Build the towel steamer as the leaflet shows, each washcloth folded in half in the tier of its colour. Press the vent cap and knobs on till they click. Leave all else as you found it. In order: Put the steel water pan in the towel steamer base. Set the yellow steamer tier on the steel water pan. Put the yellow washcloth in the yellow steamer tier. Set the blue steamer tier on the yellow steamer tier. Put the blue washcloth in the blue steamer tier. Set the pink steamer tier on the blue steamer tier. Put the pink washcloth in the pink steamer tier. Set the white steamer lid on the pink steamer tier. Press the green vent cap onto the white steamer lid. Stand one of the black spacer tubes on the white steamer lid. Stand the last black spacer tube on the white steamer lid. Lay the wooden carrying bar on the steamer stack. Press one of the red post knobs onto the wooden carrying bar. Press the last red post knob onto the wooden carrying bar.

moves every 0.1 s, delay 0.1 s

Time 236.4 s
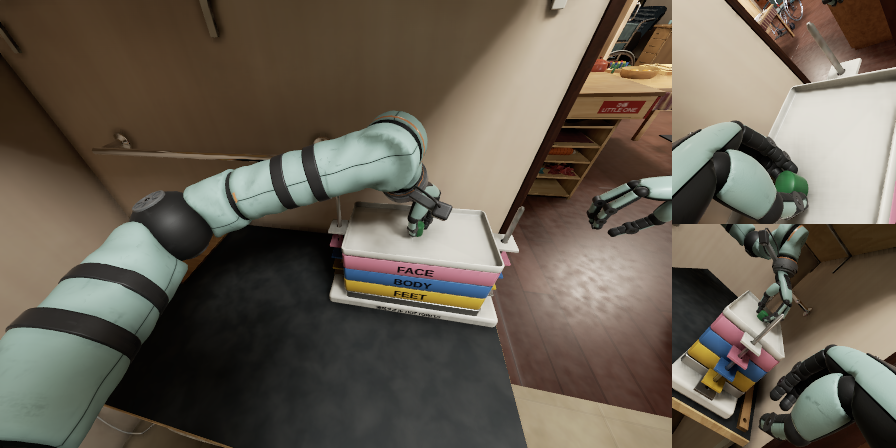C540 R605571325468594513416465542014t513526605i518553605m503553605e620559245 L533575335500600500431500428017t511475604i518446605m504445605e444547310 E514524

Lt503473489i499514495
Lt503474489
hold
hold
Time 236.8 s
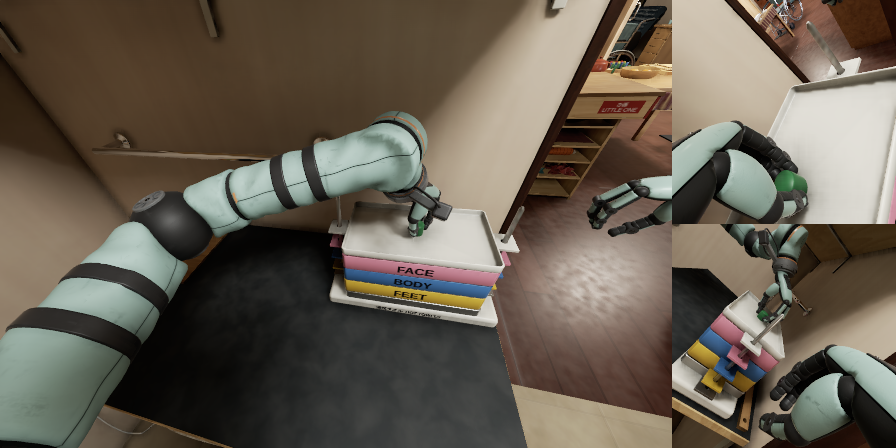C540 R605571325468594513416465542014t513526605i518553605m503553605e620559245 L533575334500600500431500428015t512474604i518447605m503446605e444547310 E514524

L499501500
L499503500
L499504499
L499505499
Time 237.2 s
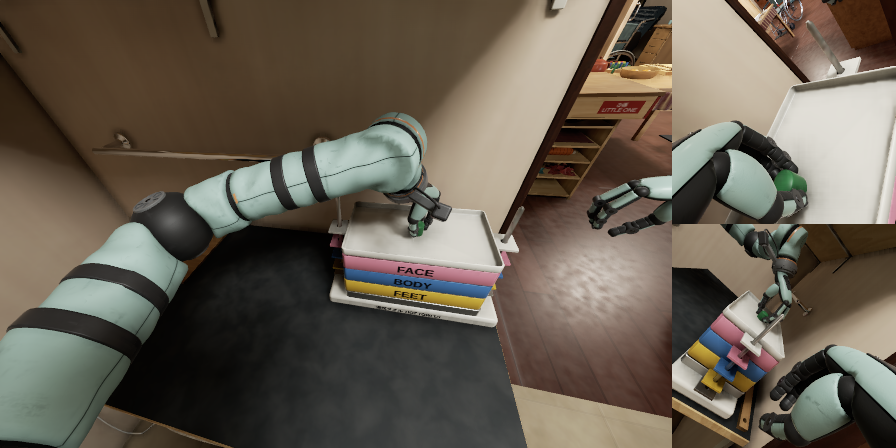C540 R605571325468594513416465542014t513526605i518553605m503553605e620559245 L533575335500600500431500428014t512474604i518447605m503446605e444548310 E514524

L499506500
L499506500
L499506500
L499507500
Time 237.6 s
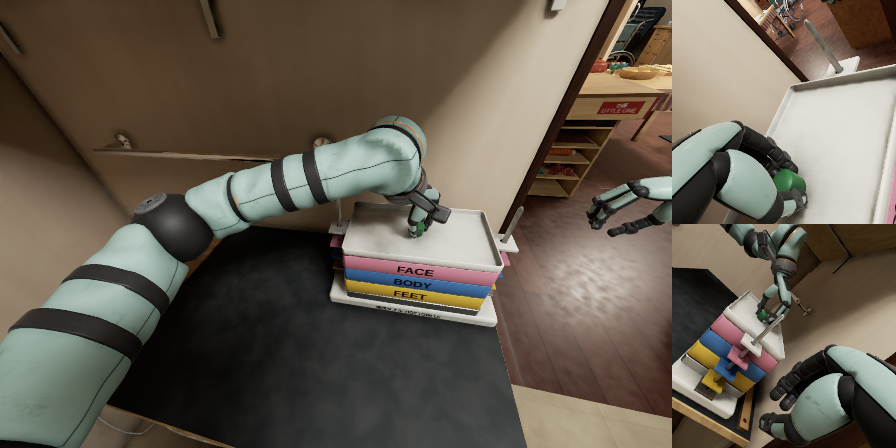C540 R605571325468594513416465542014t513526605i518553605m503553605e620559246 L534576335501600500431501428014t513473604i518447605m503446604e444548311 E514524

hold
L499507500
L498508500
hold
Li499514495m501509498
hold
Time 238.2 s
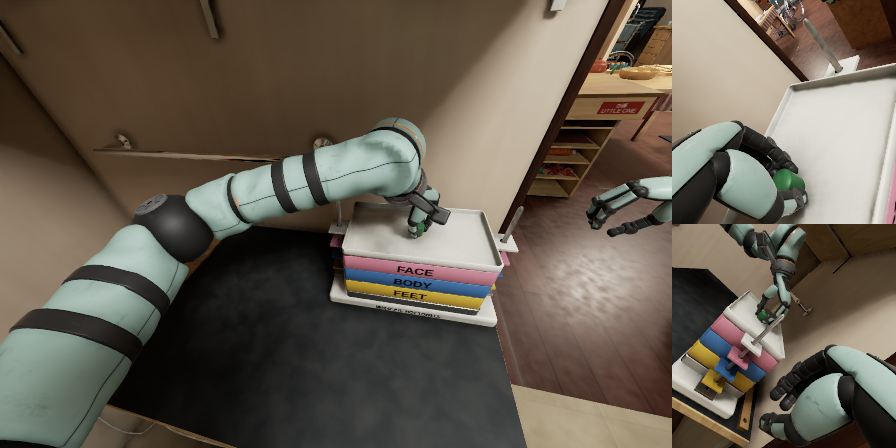C540 R605571325468594513416465542014t513526605i518553605m503553605e620559246 L534577335501600500431501428013t514473604i519448604m503446604e444549311 E514524

hold
L499502500
L499504500
hold
L498503500
